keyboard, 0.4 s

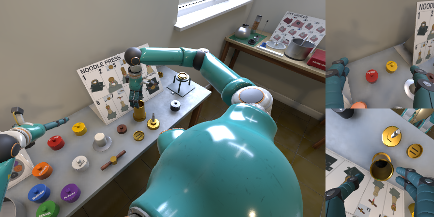R -99 564 586, 0 100 1, -19 1 -98, 68, tips 0 -43 146, 12 42 146, -12 42 147. L -418 493 366, -23 60 77, 96 0 29, 126, tips 0 75 145, 12 -74 147, -12 -74 147. Base. Camera 691, 3 73 68, 100 -5 0

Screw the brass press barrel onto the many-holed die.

R> f1
